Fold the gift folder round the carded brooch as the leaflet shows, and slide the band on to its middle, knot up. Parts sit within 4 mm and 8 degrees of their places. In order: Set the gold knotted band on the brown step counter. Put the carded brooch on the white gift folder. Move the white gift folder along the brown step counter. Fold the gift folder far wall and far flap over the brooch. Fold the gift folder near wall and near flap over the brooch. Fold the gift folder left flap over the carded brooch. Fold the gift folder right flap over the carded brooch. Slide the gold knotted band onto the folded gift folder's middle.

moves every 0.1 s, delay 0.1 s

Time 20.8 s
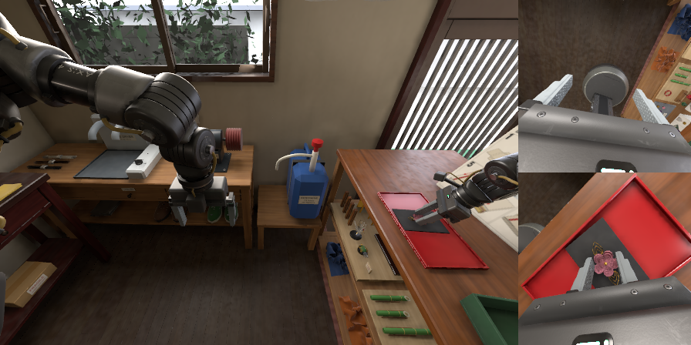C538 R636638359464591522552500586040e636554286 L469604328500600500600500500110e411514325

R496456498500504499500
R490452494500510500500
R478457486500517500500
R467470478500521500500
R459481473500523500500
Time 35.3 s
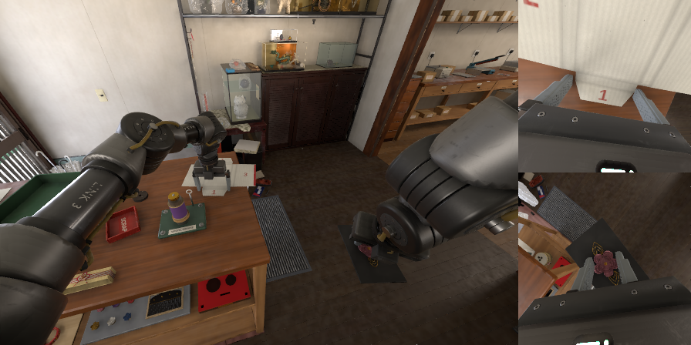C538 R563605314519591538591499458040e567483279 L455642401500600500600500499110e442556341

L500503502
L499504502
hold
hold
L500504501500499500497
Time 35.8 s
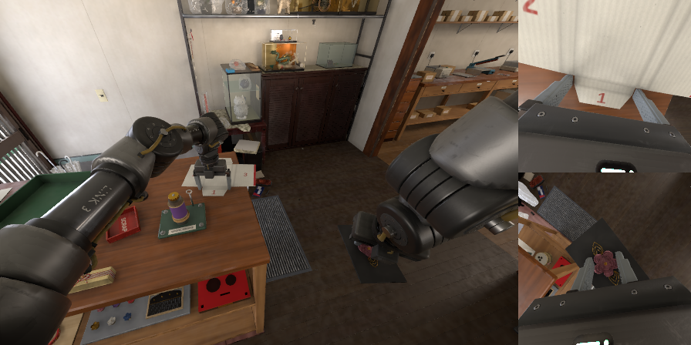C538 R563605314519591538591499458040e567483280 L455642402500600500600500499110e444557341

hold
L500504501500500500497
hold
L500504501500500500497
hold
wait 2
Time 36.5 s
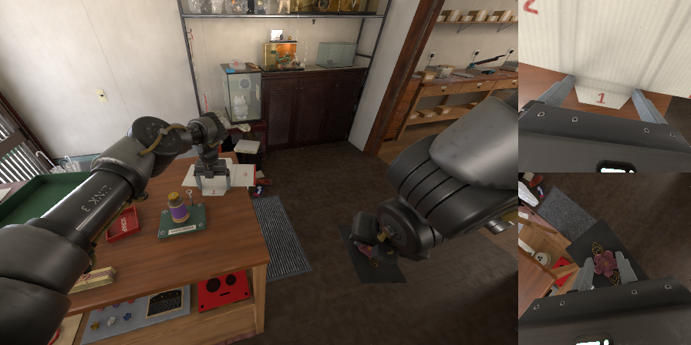C538 R563605314519591538591499458040e567483279 L455642402500600500600500499105e444557341

L501492500
L504481499
L516471495
L528470488
L539477484
L543486481
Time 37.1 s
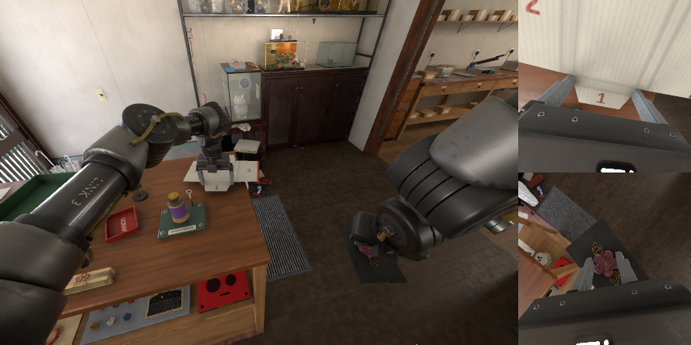C538 R563605314519591538591499458040e567483279 L461633400500600500600500499105e444550340

L542494475
L537496470
L530497462
L524497457e482487499
L519498453e482485498
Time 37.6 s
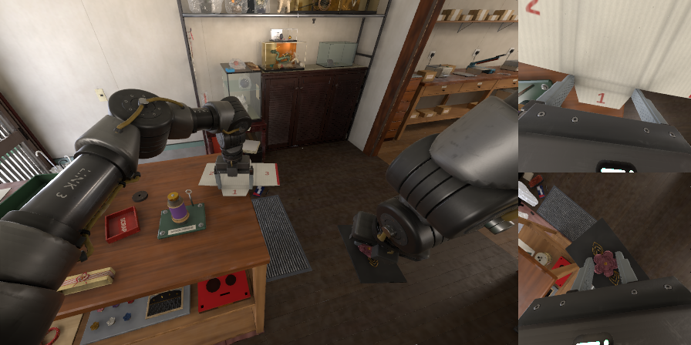C538 R563605314519591538591499458040e567483279 L480629386500600500600500500105e443543339

L516500451e484489498
L514501451499497500500e487495499
L515500451499496500500e492496499
L514500452499495500500e499491498
L514501452499495500500e502491498
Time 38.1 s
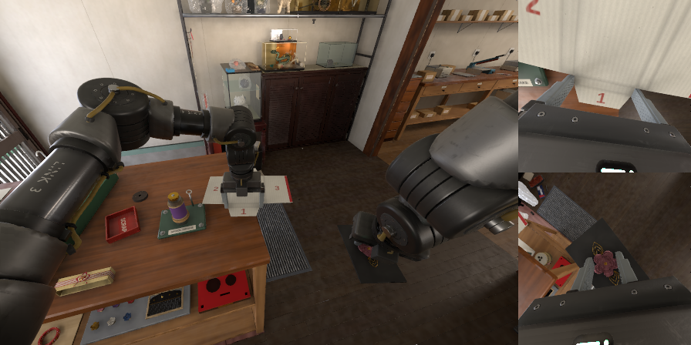C538 R563605314519591538591499458040e567483279 L488629362500600500600500503105e436539339

L515501451499494500500e506495499
L515501451500494500500e510497499
L514500452500495500500
L512501452499495500500
L507503450499495500500
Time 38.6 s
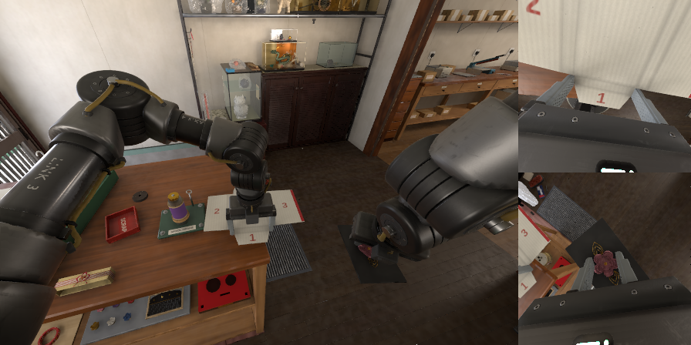C538 R563605314519591538591499458040e567483279 L495629338500600501599500512105e440536338

L500505451499495500500
L491507453499495500500
L483510457499495500500
L480510464500495500500
L482508473500495500500
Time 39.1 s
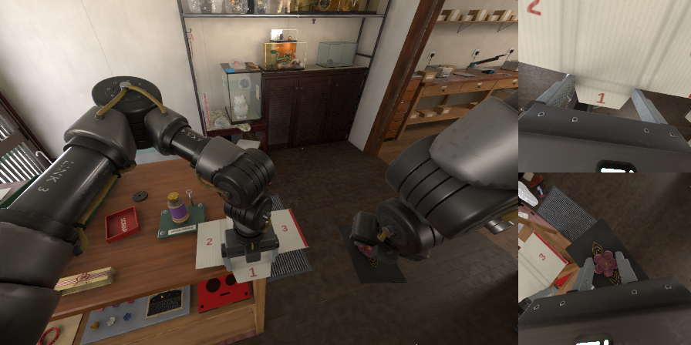C538 R563605314519591538591499458040e567483279 L494632315500600500598500521105e444538338

L489504485
hold
L499500499
hold
L500500500
L501500501
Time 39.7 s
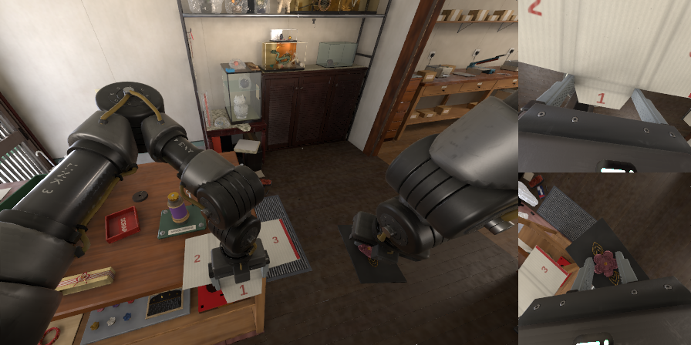C538 R563605314519591538591499458040e567483279 L489634307500600500597500525105e444540339

R499500501 L502500502e502497499 B499500503
R498500501 L503500503 B497500506
R496500502500499500500 L503500504500501500500 B495500509
R495499502500498500500 L504500506 B494500512
R495499503 L506500508500502500500 B493500515
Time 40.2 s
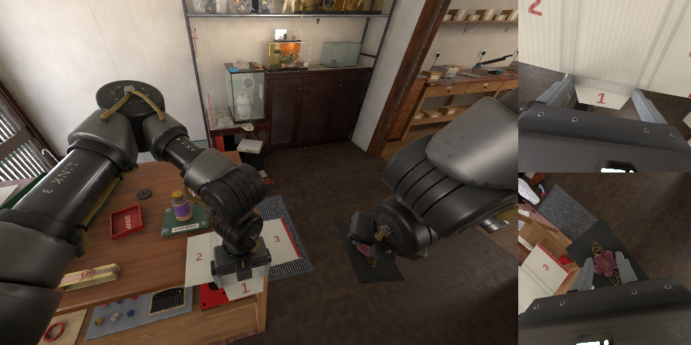C538 R562605314518591538591499459040e567483279 L490634309500600500597500524105e445540339

R495500503500499500500 L508500509500502500500 B492500517
R495500503500499500500 L511500510500503500500 B491500519
R496500501 L513499511500503500500 B490500520
R497499501500499500500 L514499511500504499500 B489500521
R498500501 L515500511501504499500 B489500522
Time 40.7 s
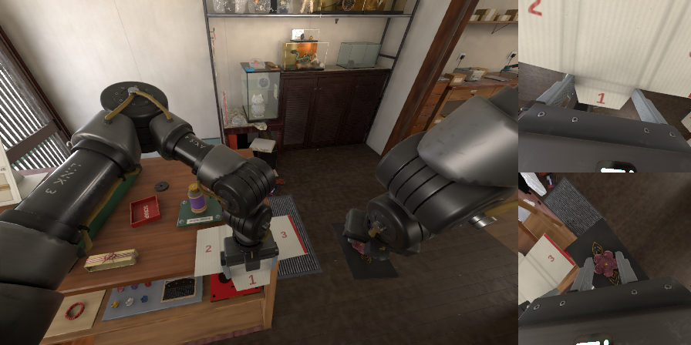C538 R559605316518591538592499460040e566483280 L495634314500600500598501520105e447540340

R498500501500499500500 L516500512501504500500 B489500523
L517500512500504500500 B489500523
L518500511500504500500 B489500522
L518500510500504500500 B490500521
R501499499 L518500509500505500500 B490500520
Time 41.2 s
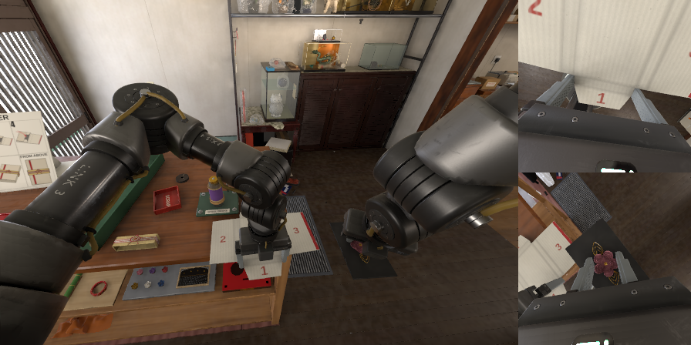C538 R559605316517591538592499461040e566483280 L504634320500600500599500513105e452541339

L517500508500505500500 B491500518
R502500499500501500500 L516500507501504499500 B493500516
R503500498 L515499506501503499500 B494500514
R504500498500501500500 L513500505500503500500 B495500511
R505500497500501500500 L511500503500503500500 B496500508
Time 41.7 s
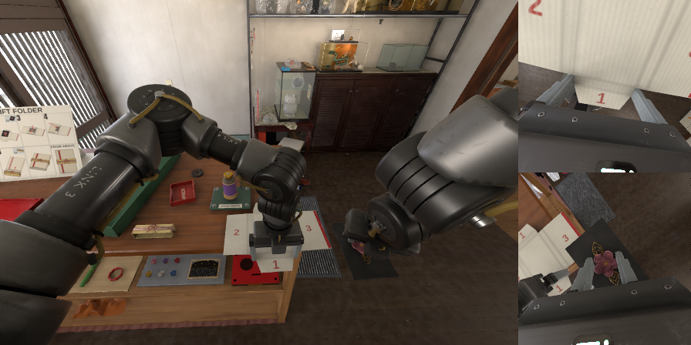C538 R560605315518591538592499461040e566483280 L512634323500600500600500506105e457541337

R506500496500502500500 L509500501500503500500 B497500505
R505500496 L508500500
R504500497500501500500 L506500499500501500500
R504500498500501500500e499499498 L504500499500501500500
R503500499e499499499 L503500500
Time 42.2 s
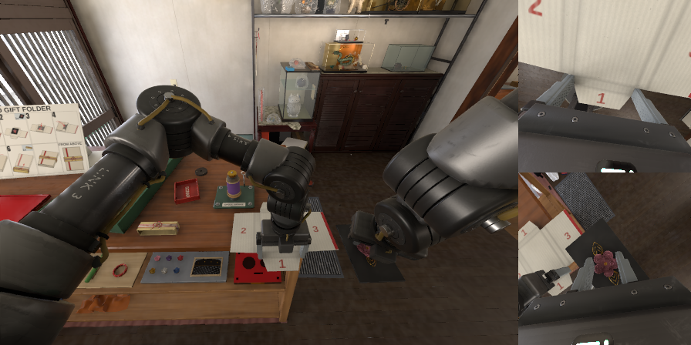C538 R562605314519591538591499459040e567483279 L516634324500600500600500502105e461541336

Re500499500
L500499500
hold
hold
L500510499
L500519498
